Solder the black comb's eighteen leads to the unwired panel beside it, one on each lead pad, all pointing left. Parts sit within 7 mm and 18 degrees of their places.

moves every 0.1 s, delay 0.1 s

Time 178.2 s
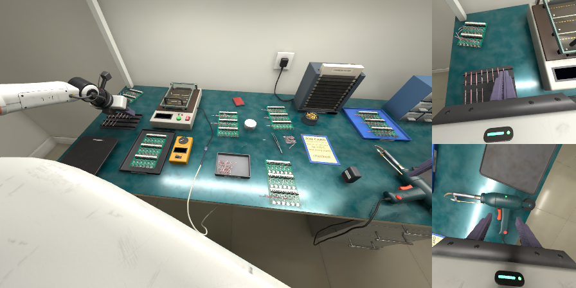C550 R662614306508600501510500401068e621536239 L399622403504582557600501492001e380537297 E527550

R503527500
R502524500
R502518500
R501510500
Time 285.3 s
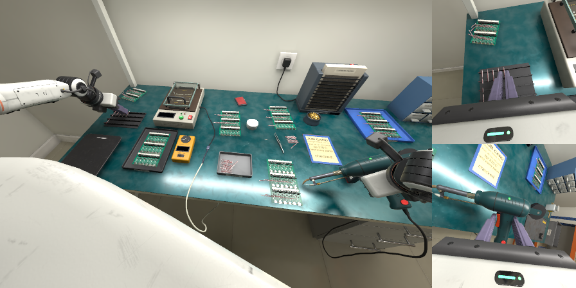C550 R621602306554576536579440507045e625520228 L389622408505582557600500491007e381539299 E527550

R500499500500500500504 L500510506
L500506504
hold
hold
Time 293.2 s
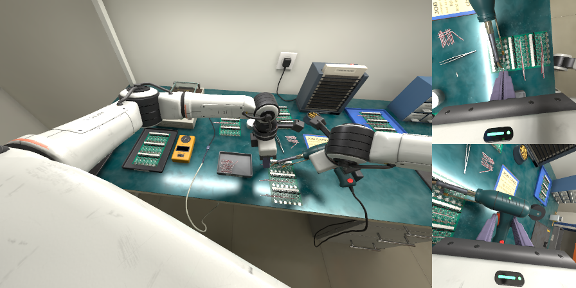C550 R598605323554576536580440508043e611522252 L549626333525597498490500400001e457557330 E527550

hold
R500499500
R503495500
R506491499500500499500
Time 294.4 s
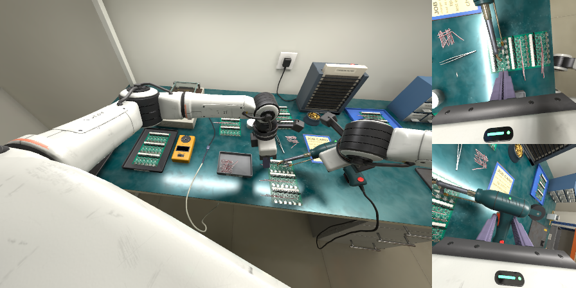C550 R603602322554576536579440508043e614520249 L549626333525597498490500400001e458557329 E527550

hold
hold
hold
hold
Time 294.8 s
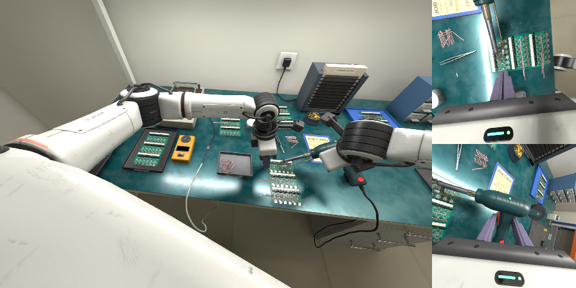C550 R603602322554576536579440508043e614520249 L549626333525597498490500400001e458557329 E527550

R500500500500500500508 L500502500500500501510
L500502500500500501507
hold
R500499500500500500508
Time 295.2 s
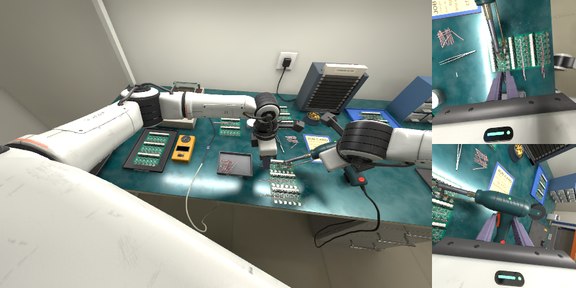C550 R603602322554576536579440508044e614520249 L549626333524597498490500400011e458557329 E527550

hold
R500498500500500499508
L499496499
R500499500501500500508 L496487500
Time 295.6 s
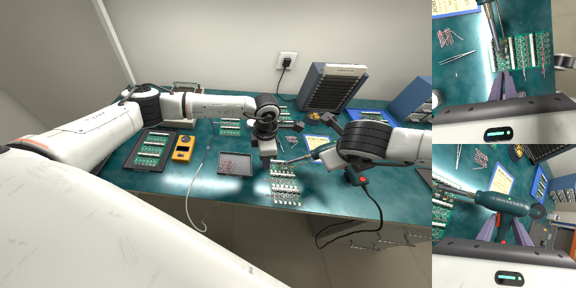C550 R603602322555576535579439508045e613520249 L549626333524597498490500400007e458557329 E527550

L489478502500499499500
R499500499500500500500 L478472505500497499500
L464474509500494499500
L451482515499490498500
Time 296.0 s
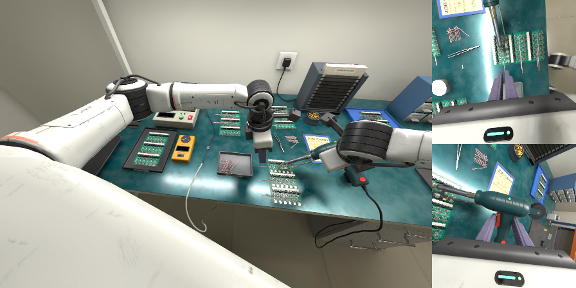C550 R603602322554576536579439508045e613520249 L542616334525597499494501400007e452553331 E527550

L442490519499487497500
L439496520500486497500
L441499520500485497500
L442500520500485497500
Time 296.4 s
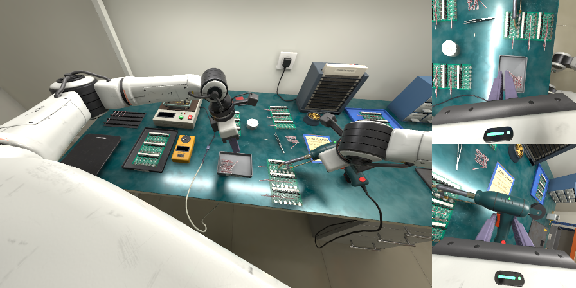C550 R603602322555576536579439508045e614520249 L517612342530595505513501401007e426550329 E527550

L444500520500485497500
L445500520500485497500
L446500520501485497500
L447500519501485498500
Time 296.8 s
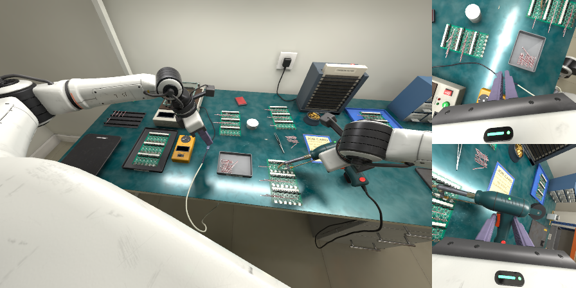C550 R603602322555576536579439508045e613520249 L492612351533594512536500407007e401547318 E527550

L448500519502485498500
R500499500 L448500519502485497500
L448500519502485497500
L448499519502485498500
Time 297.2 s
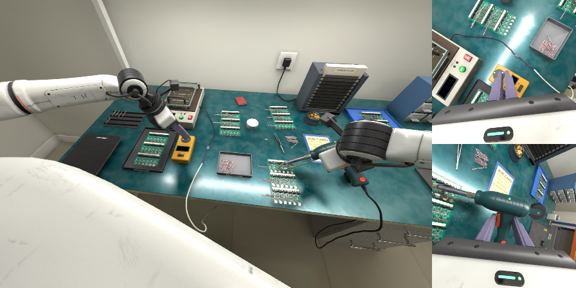C550 R603602322555576536579439508045e613520249 L469612360533592523557500418007e386541305 E527550

L449499519502485498500
L448500519502485498500
L447500519503485498500
L447500519503485498500
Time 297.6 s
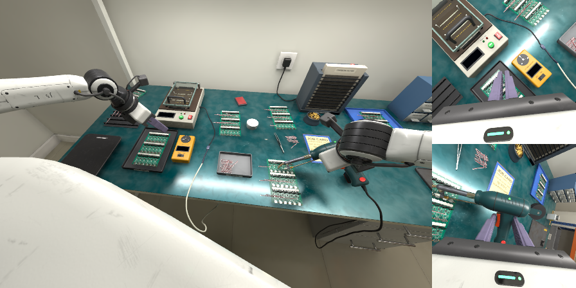C550 R603602322555576536579439508045e613520249 L446612368530590533574500433007e377534293 E527550

L447499519503485498500e491491481
L445500519503485498500e493494483
L444499520503485498500
L443500520503485499500
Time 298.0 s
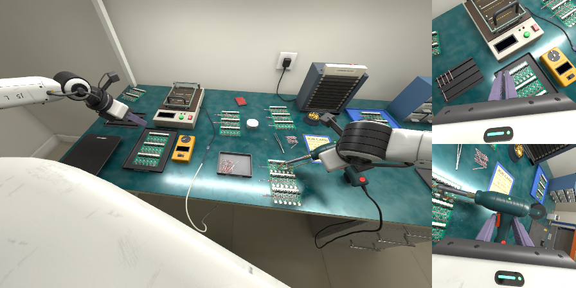C550 R603602322555576536579439508045e613520249 L421612376524587543588499452007e373530284 E527550

R500499500 L441500520503485499500
L438499521503485499500
L437500521504485500500
L438502521504485500500
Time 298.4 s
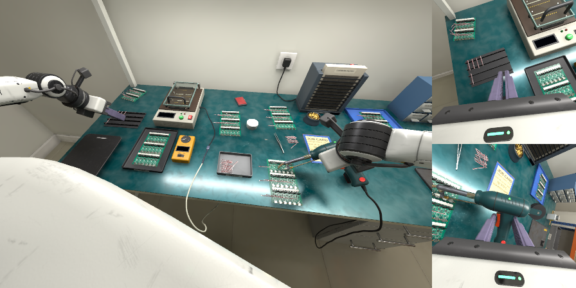C550 R603602322555576536579439508045e613520249 L395612385515584552596499473007e373528281 E527550

L442506519503487500500
L451513516502491500500
L466518511502494501500
L484519506501497501500
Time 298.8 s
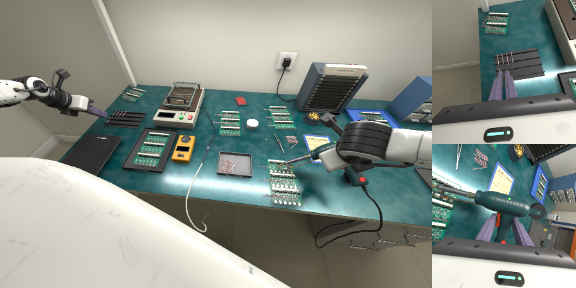C550 R603602322555576536579439508045e614520249 L371616393507582557599499489007e374531285 E527550

L496516501
hold
L500502500
hold
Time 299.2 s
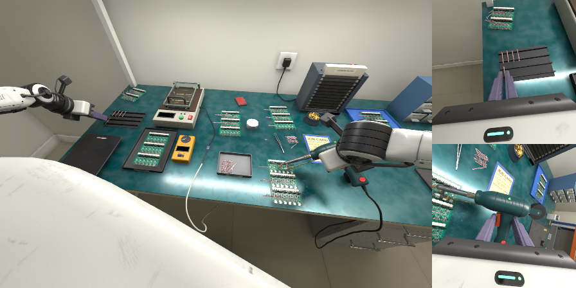C550 R603602322555576536579439508045e613520249 L369621394505582557600500491007e375533288 E527550

hold
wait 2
R500499500500500500504 L501504503
L502508506500501500500
L502511507
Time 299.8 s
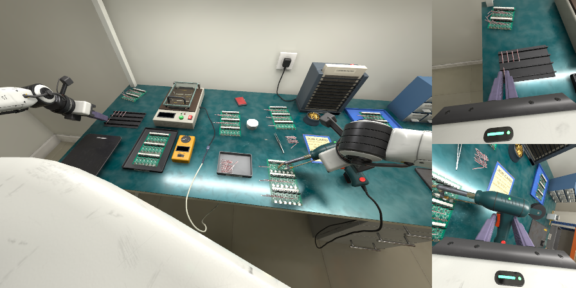C550 R603602322554576536579439508045e613520249 L369622395505582557600500490007e375533289 E527550

L500509506
R500499500501500500504 L500505504
hold
R499499499500500500500
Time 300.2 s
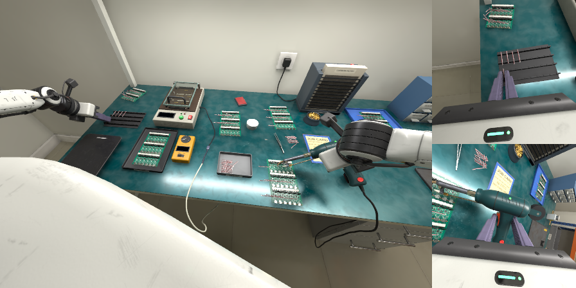C550 R603602322554576536579439508043e614520249 L370625397506582557599500490007e377536292 E527550

L500500500500500500497
hold
hold
hold
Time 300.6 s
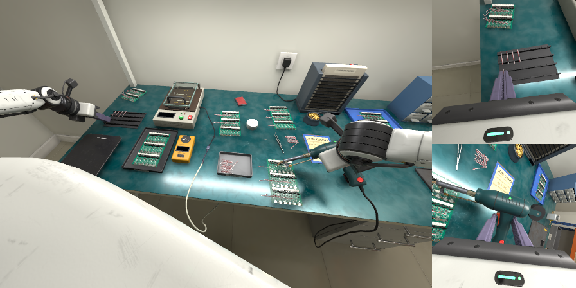C550 R603602322554576536579440508043e614520249 L370625397506582557599500490002e377536292 E527550

L500499500
L500496497500500500497
L500493495
L499491494
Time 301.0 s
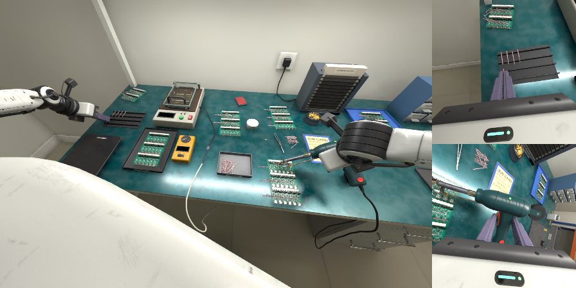C550 R603602322554576536579440508043e614520249 L370624396506582557599500490001e377535292 E527550

L499492495500500500504
L500496497
L500499499
hold
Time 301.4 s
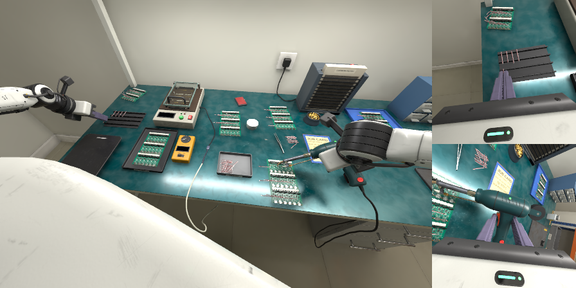C550 R603602322554576536579440508043e613520249 L370622394506582557599500490001e375533289 E527550

hold
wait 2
L500491499
L504481498500501499500
L518478494499505500500e494495487
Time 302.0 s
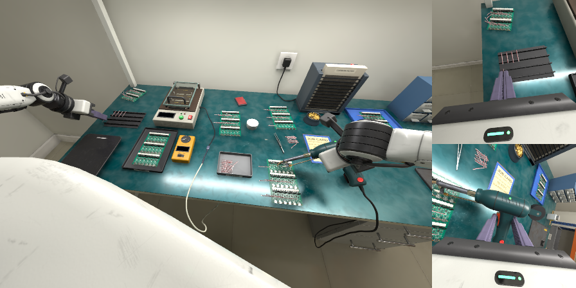C550 R603602322554576536579440508043e614520248 L370619394506582557599500490001e375533288 E527550

L535482488498508500500
L550488483498511500500
R500499500 L560494480497514501500
L563498479496515501500
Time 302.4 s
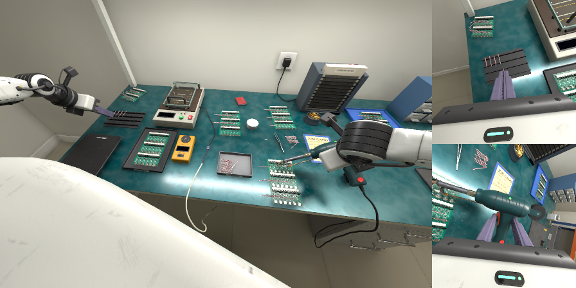C550 R603602322554576536579440508043e614520249 L387612388513584553597500476001e373530283 E527550

L561501479496515501500
L559502479496516501500
L558501479496516500500
L556500480497516501500
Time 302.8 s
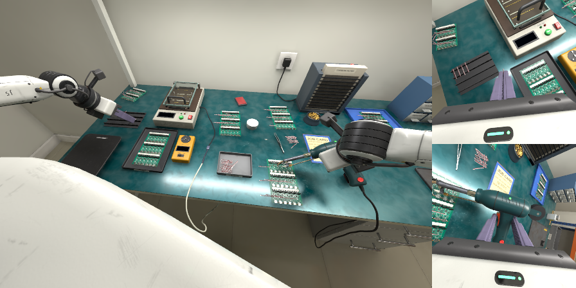C550 R603602322554576536579439508043e614520249 L414612379522587545589501454001e373529283 E527550

L555501480497515501500
L554501480497515501500
L554500481497516502500
L552500481497515502500
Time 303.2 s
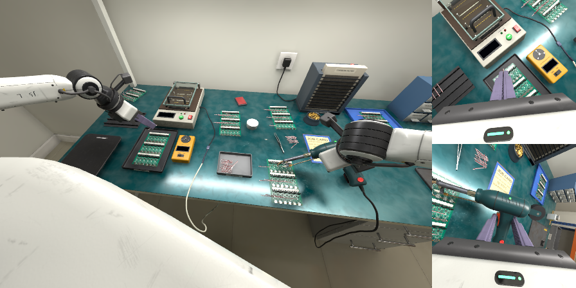C550 R603602322554576536579440508043e614520249 L438612371529589535576500435001e375531288 E527550

L552500481497515502500
L552501481497515502500
L551501481497515502500e519513529
L551500481498515502500
